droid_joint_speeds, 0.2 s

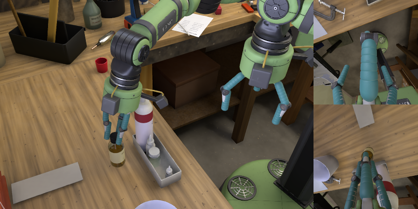R joints 97 18 -112 40 -75 67 -160, 698 -213 119, 27 2 -96, 0 -100 -2, 23. L joints 106 11 -88 79 -75 98 -111, 483 -6 245, 0 0 -100, 0 -100 0, 102. Torso joints 752. Camera 918 244 677, -45 -59 -68, -80 60 0

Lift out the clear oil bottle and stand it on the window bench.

[-0.02, -0.02, 0.01, -0.05, 0.01, 0.00, -0.03, 0.83, 0.00, -0.01, 0.00, -0.02, 0.00, 0.00, -0.01, 0.00, 0.000]
